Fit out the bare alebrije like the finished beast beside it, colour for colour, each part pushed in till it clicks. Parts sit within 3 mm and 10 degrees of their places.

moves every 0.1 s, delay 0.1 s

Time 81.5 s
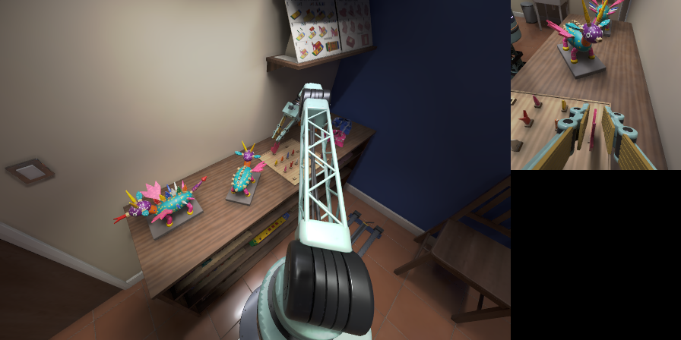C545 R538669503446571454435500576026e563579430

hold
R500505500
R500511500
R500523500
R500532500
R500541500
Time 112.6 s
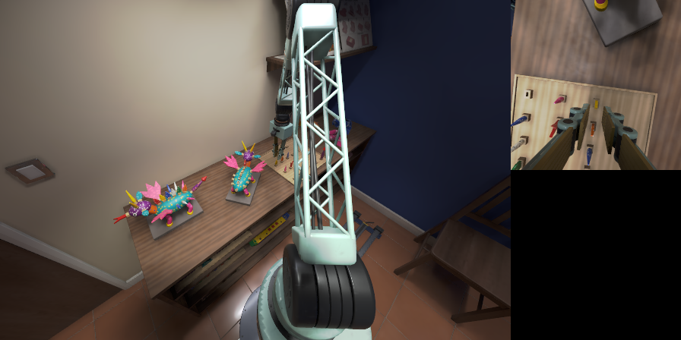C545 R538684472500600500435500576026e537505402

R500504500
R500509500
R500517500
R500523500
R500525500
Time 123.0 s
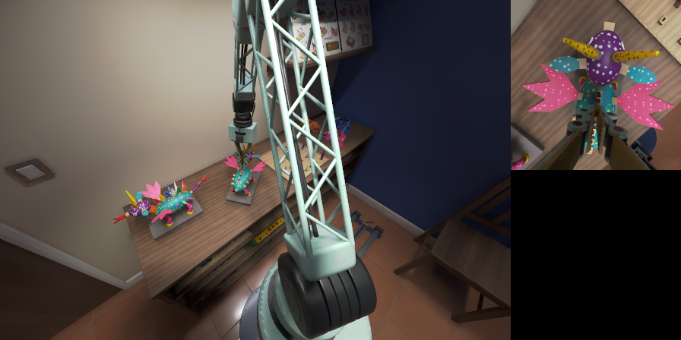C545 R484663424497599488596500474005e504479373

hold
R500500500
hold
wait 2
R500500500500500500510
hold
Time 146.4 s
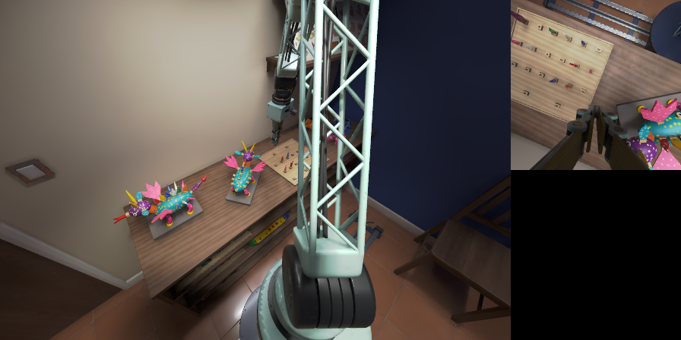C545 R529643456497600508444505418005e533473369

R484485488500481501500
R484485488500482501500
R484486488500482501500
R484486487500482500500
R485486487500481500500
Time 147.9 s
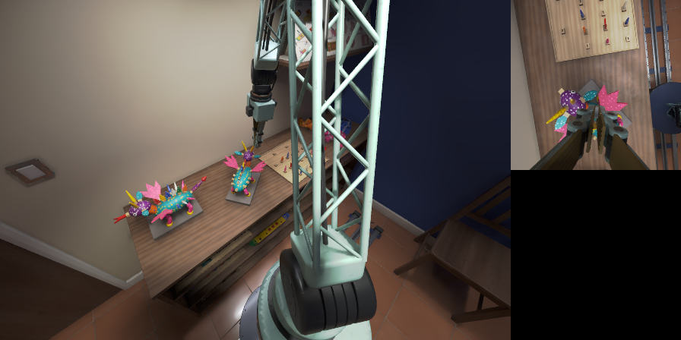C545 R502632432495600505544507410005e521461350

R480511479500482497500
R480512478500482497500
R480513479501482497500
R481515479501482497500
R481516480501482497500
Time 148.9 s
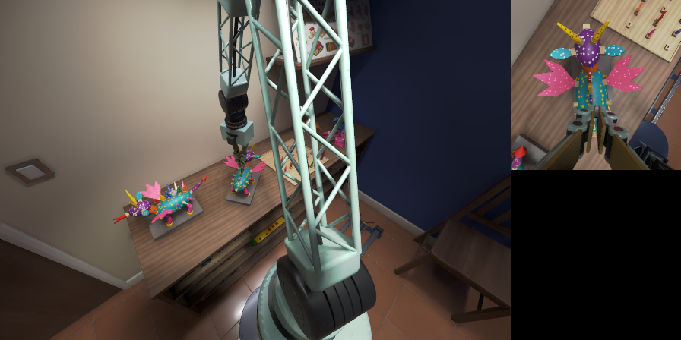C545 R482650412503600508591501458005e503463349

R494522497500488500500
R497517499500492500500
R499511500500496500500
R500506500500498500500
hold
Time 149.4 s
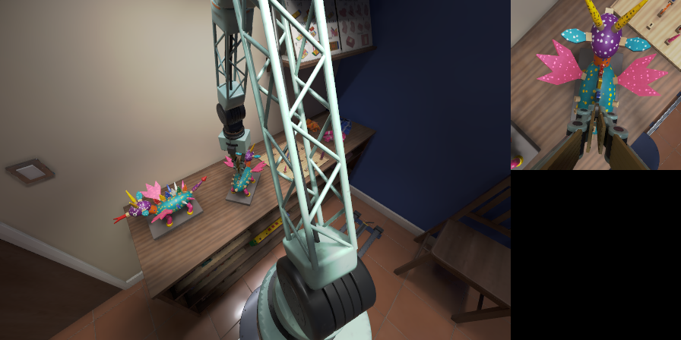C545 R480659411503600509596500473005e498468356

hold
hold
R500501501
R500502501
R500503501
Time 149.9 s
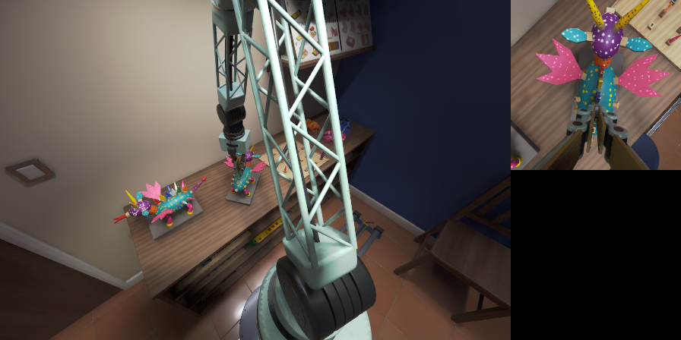C545 R480660411503600509597500474005e497469356

R500503500
R500503500
R500503500
hold
hold
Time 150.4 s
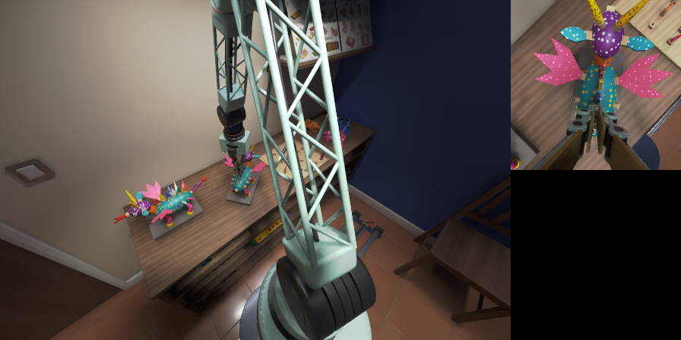C545 R480661411503600509596500474005e497470358

hold
R500502500
R500505500
R500507501
R500508501
R500506501
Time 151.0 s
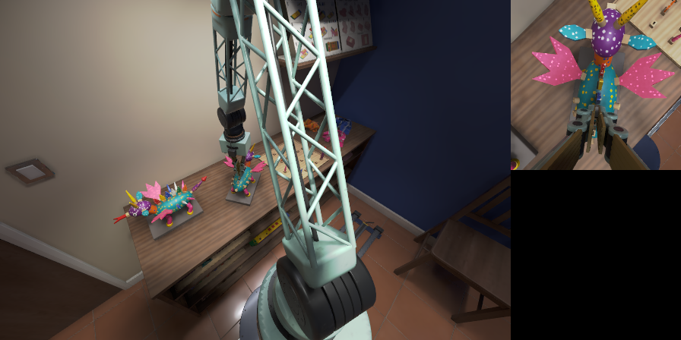C545 R480663411503600509596500474005e496471359

R500506501
hold
hold
R500502500
R500498500500500500500
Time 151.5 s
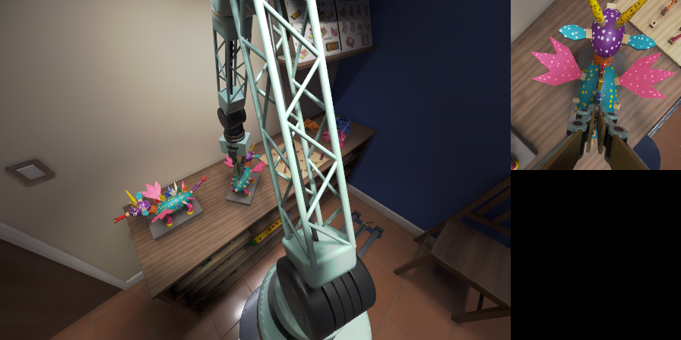C545 R480663411503600509597500474005e496471360

hold
hold
hold
R500500500499500500500
hold
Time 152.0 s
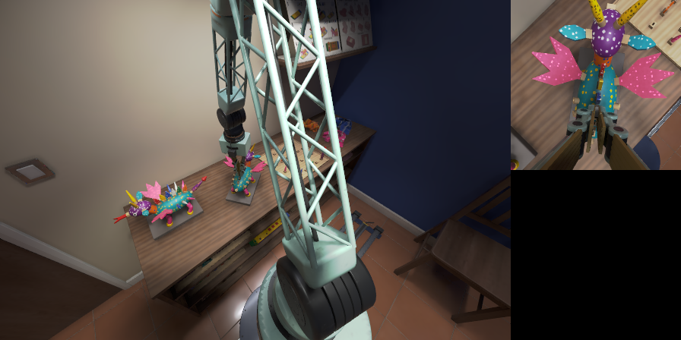C545 R480663411503600509597499474005e496471359

hold
hold
R499500500498500501500
R499500500498500502500
R500500500
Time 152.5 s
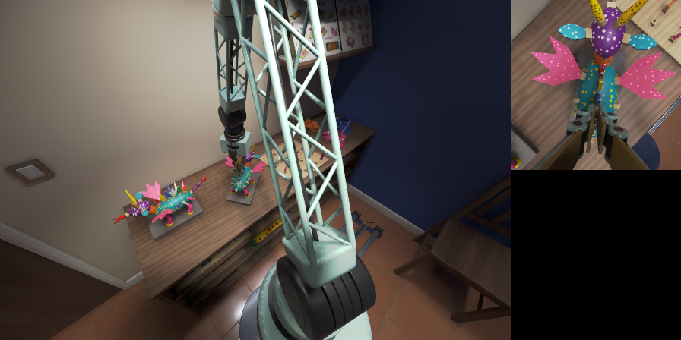C545 R480663411501600506596500474005e497471359

hold
hold
hold
R500500500502500500510
hold
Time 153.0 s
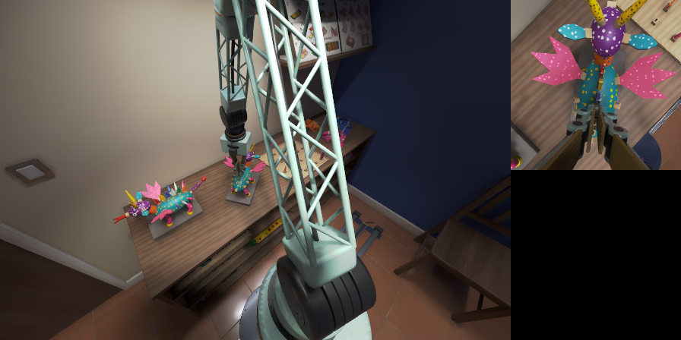C545 R480663411501600508596501474005e497471360

hold
hold
hold
hold
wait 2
R500493499
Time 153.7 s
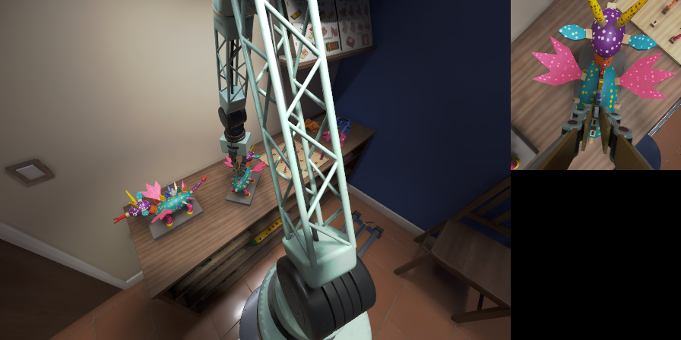C545 R480663411502600508597500474016e497471359

R500485499501500499500
R499477498
R500474498
R507475501500502499500
R515479505499504498510
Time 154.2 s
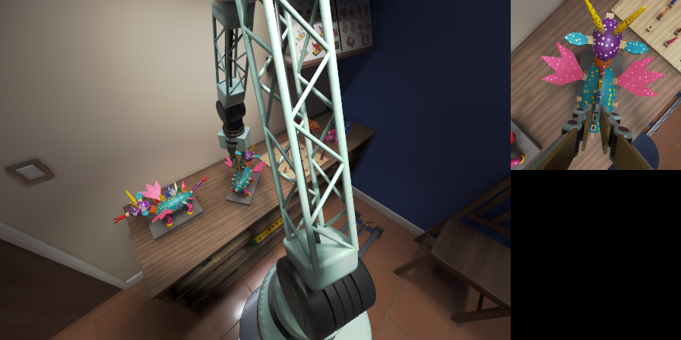C545 R480654410503600510596500474016e499466352

R527483513499506497500
R539484519499507497500
R547487521500508496500
R549492523500508496500
R549498523501507495500
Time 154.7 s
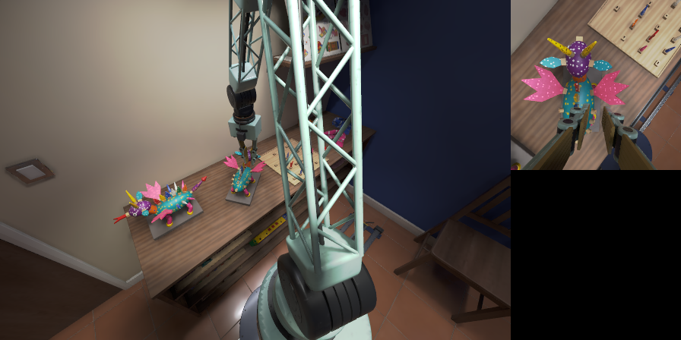C545 R496645417507599508593496464026e509462349

R550502524502507495500
R549507525503507496500
R548510525503507496500
R548513524504506496500
R547515524504506497500
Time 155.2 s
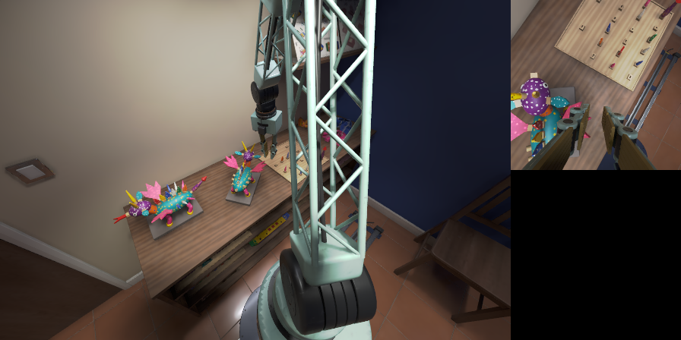C545 R521646430512599508587493452026e521465357

R547517524504506498500
R547518524504506498500
R546519524505506498500
R546520522504506498500
R546520522504505498500
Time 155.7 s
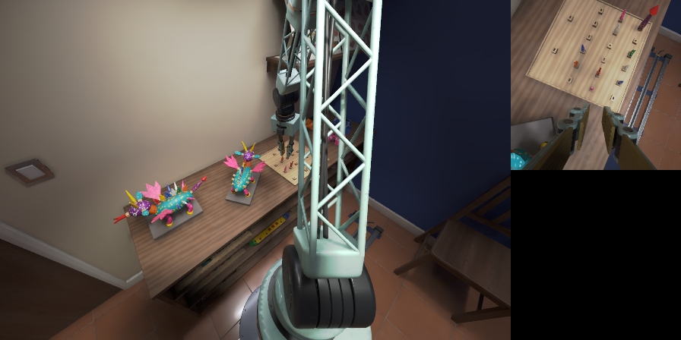C545 R546655442514598512581495442026e534472369

R546522522504505498500
R546522522504506498500
R545522522504506498500
R545523522503506498500
R545523521503506499500
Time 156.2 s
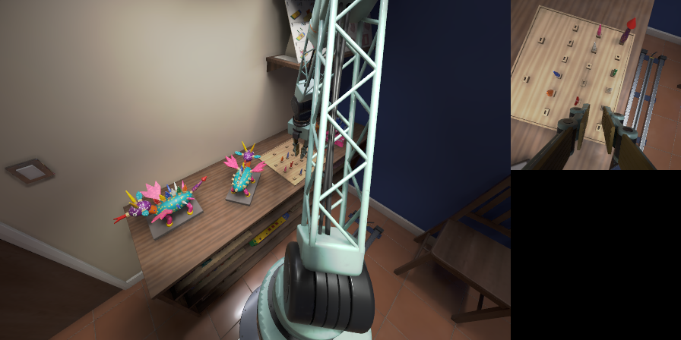C545 R570666453516598514575497434026e548483380

R544525522504506499500
R542526520504506498500
R535525517503505498500
R527523515503504498500
R516517510502503499500
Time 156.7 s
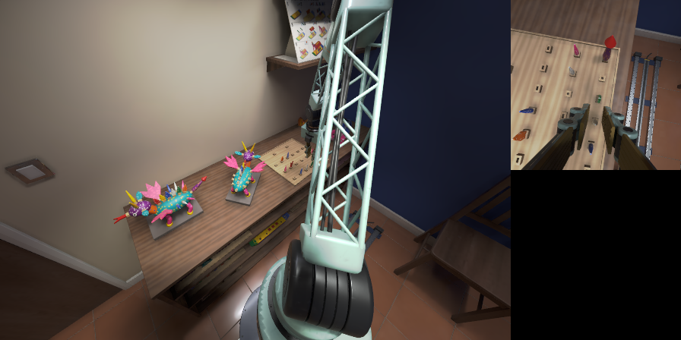C545 R592679463518597515567499426026e563496391

R507512505
R503506503
hold
R500501500501500499500
hold
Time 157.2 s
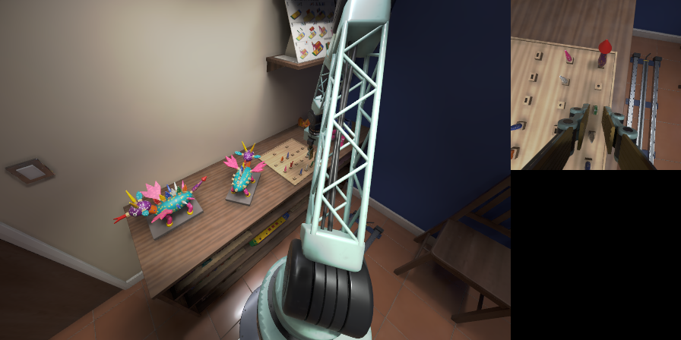C545 R597685466519597516565500424026e566501394

hold
R501506502
R502513503
R504523504
R506526505
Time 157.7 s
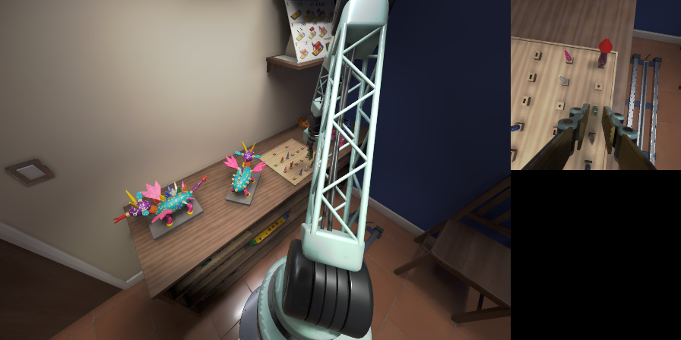C545 R597688467520597517565500424026e566503396

R505522504
R503515503
hold
R501502501
hold
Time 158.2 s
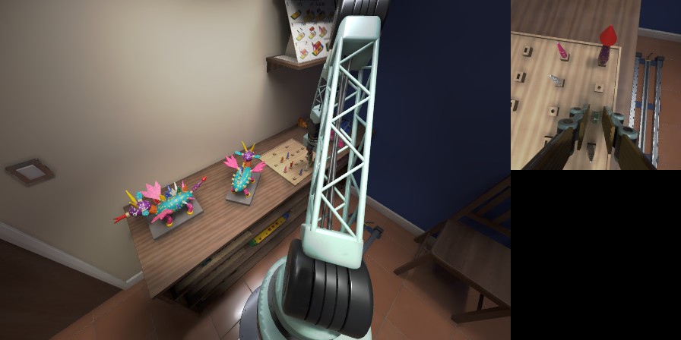C545 R599697469519597517565500424026e569511401

R500499500500500500474
hold
hold
hold
hold
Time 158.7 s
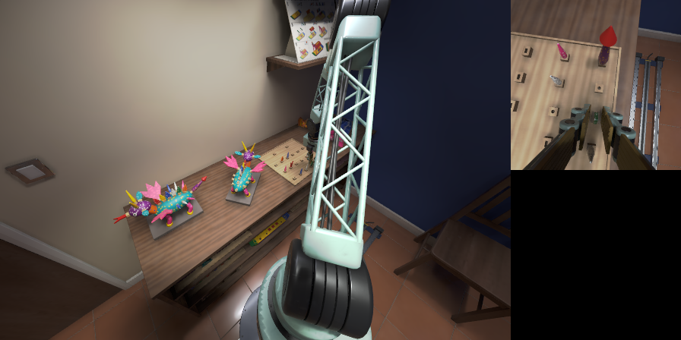C545 R599697469520597517565500424016e569511401

hold
hold
hold
R500496500
R500490500
R499484499501502500500
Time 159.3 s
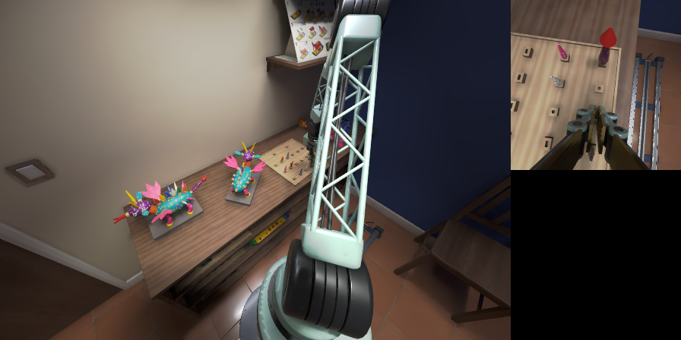C545 R599696469520597517565500424005e568511401

R497480499501505500500
R492476498501510501500
R486473496501515501500
R480473494502517502500
R475473493502518502500
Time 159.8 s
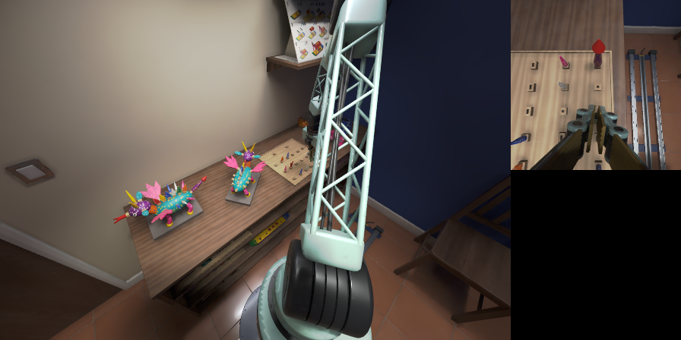C545 R595684467521596517551504414005e564502395

R471475489502519502500
R468479486501519502500
R467481485501519502500
R466483483500519503500
R466483482500519503500
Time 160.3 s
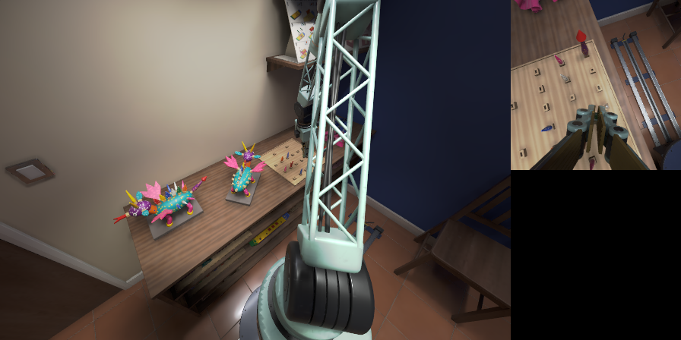C545 R579672461523596514519509402005e552491388

R465484481501519503500
R465485481501519503500
R465485481500519503500
R464485480500519503500
R464485480500519503500
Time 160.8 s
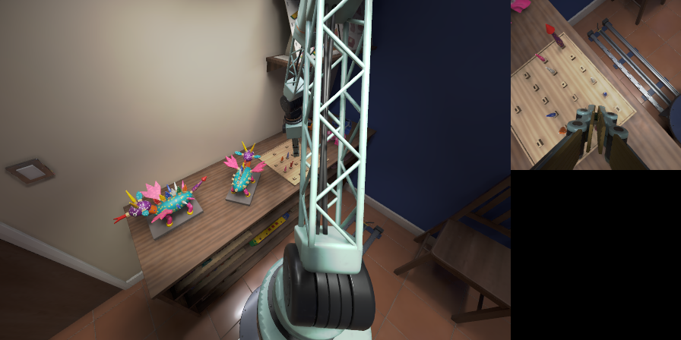C545 R561663451523597509483513402005e539482381

R464484480500519503500
R464485479500519504500
R464485479500519504500
R465485479500519503500
R464485479499519503500
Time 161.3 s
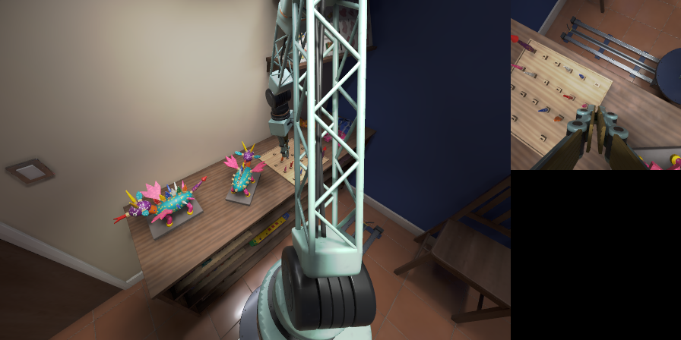C545 R542654440522598504450514415005e528475372

R464485478499519504500
R464486478500519504500
R464487477500519504500
R464490477499519504500
R464493476498519504500
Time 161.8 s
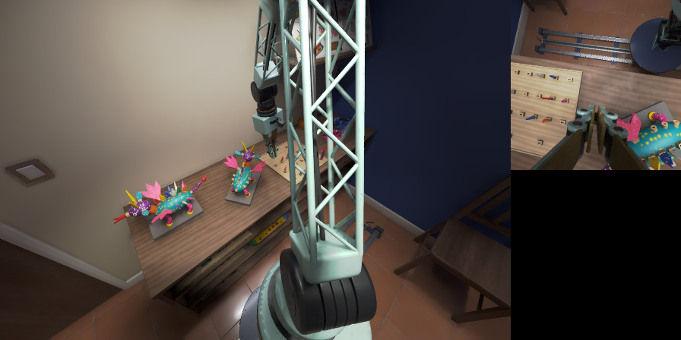C545 R523646428518598499423513437005e520468362

R464497476498519504500
R464501477499519504500
R464503476499519504500
R465505476499519505500
R466508477500519505500
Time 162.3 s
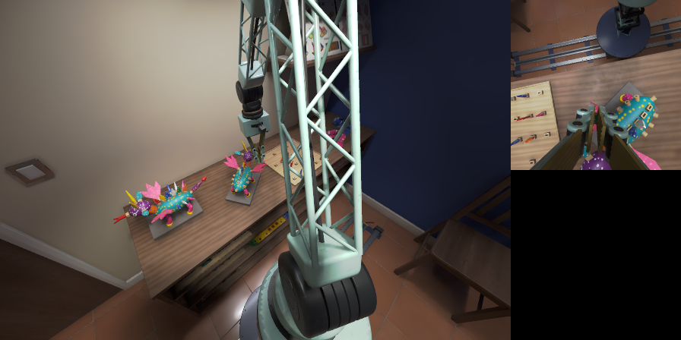C545 R504646416512599494406510468005e512465356

R467510479500519505500
R467511480500519504500
R468512482500519504500
R470515485501519504500
R474517491502518504500
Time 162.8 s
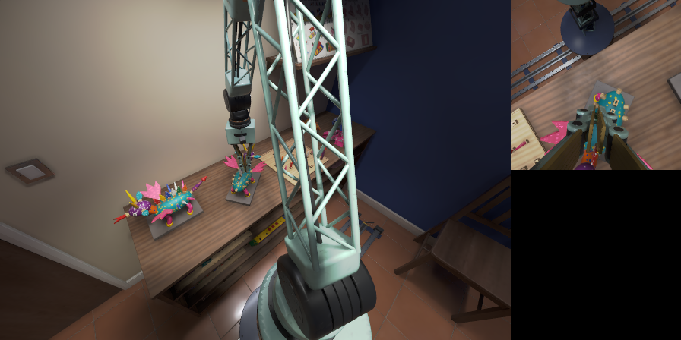C545 R486651405505600493400505503005e504465354

R480516496502516504500
R485515500502513504500
R492513502501508503500
R496510503501504502500
R499505502
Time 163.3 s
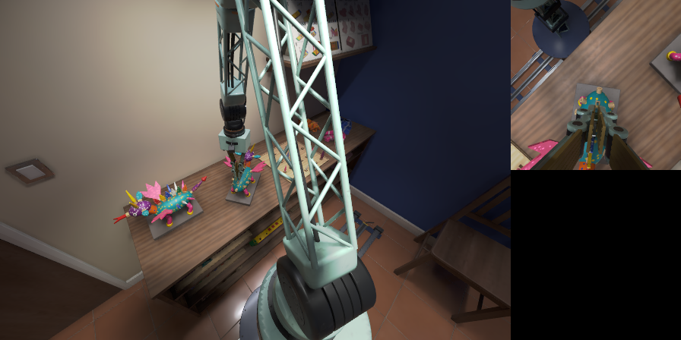C545 R478659403500600495403501525005e499469357

hold
hold
hold
R500501499
R500502499500501500500
R500503500
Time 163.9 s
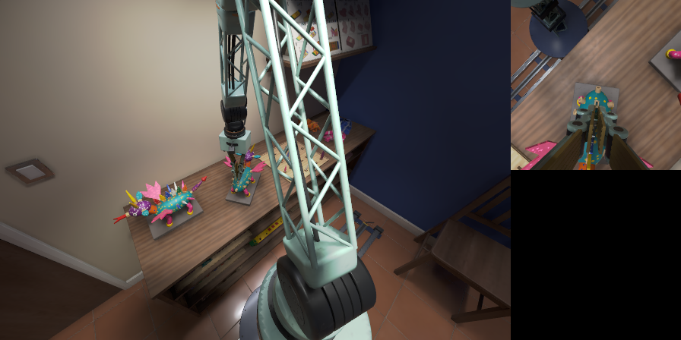C545 R478660404499600496404500526005e499470358

R500503501
R500504501
R500503501
R500502500
hold
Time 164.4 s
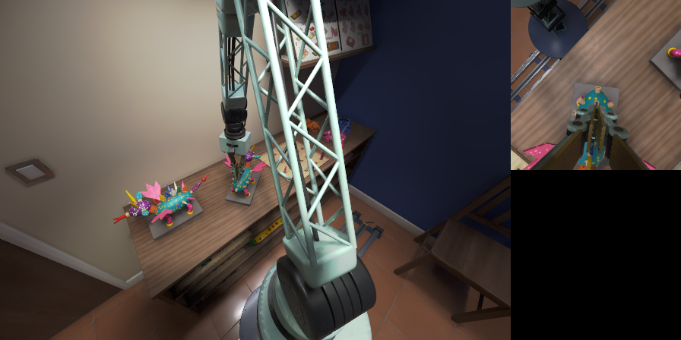C545 R478661404499600496404500527005e498471360

hold
hold
R500502501
R500505501
R500507501
R501507502
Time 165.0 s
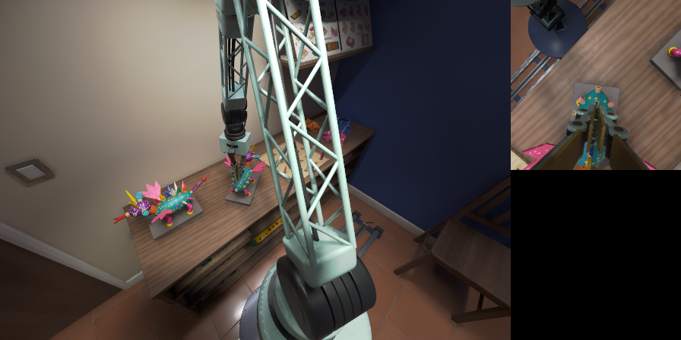C545 R478663404499600496404500527005e498471360

R501506501
hold
R500505501
hold
hold
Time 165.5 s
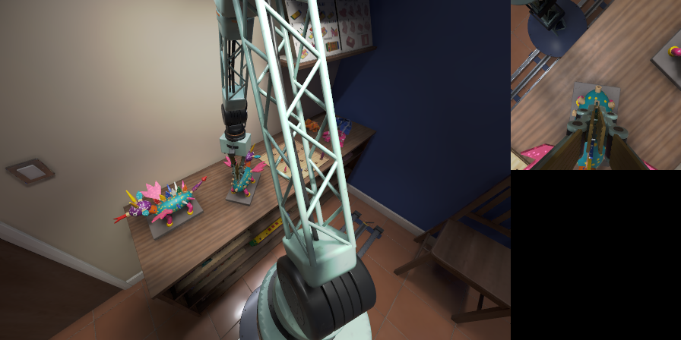C545 R478663404499600496404500527005e498472361

R500502500
R500498500
hold
hold
hold
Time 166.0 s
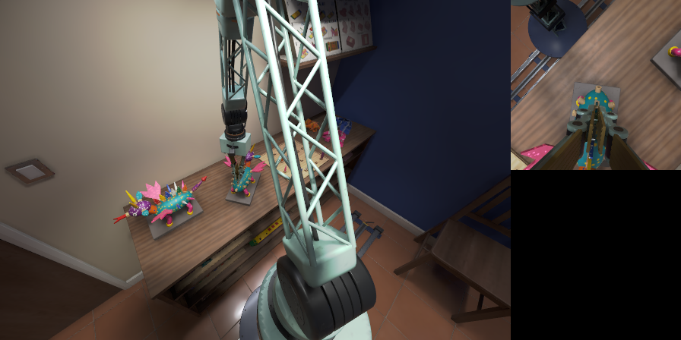C545 R478663404499600496404500527005e498472361

R500500500
hold
hold
hold
R500500500500500500510
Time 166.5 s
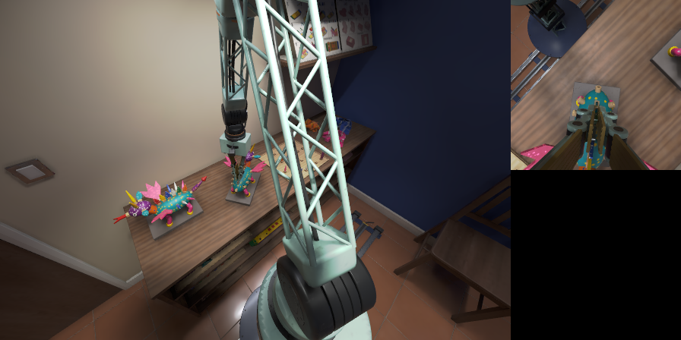C545 R478663404498600496404499527005e498472361

hold
hold
hold
hold
hold
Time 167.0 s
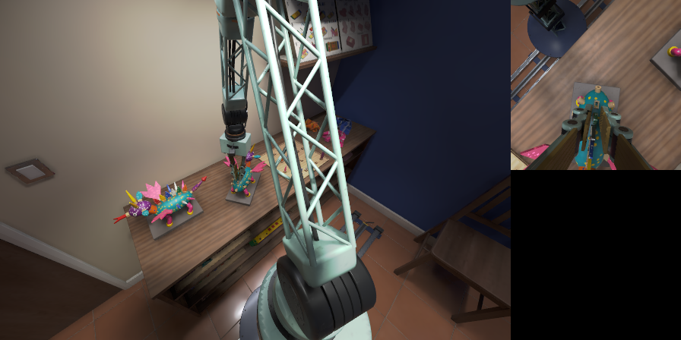C545 R478663404498600496404499527016e498472361

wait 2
R500493500
R500485500
R500476500
R500473502
R498476507501501503500
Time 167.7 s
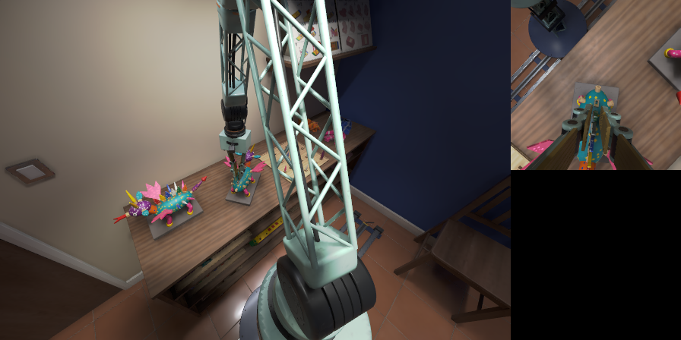C545 R478658404498600496404499527016e500468357

R496482513503503507510
R492483526506506511500
R489480535509507513500
R487478544511507512500
R486478548511506511500
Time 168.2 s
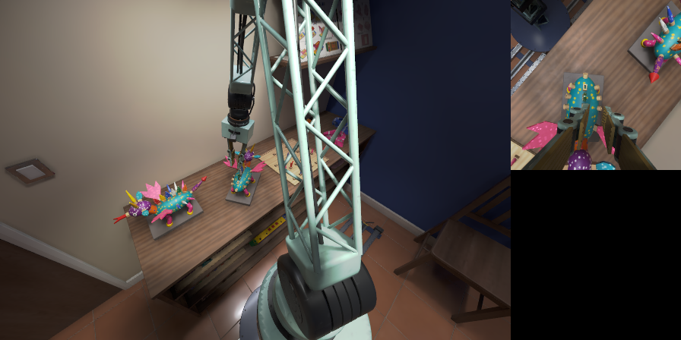C545 R475646414485599505407484533026e507463350

R486479551511506509500
R488480552511506507500
R490481552511505506500
R494482553511505505500
R503485551510506504500
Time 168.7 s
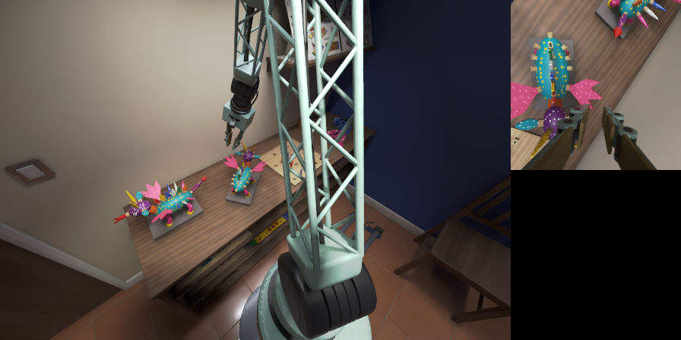C545 R469635440473593524414466538026e511463351

R511490547510507503500
R522496542509507501500
R531503537508508498500
R539512528505508496500
R543520519504508495500
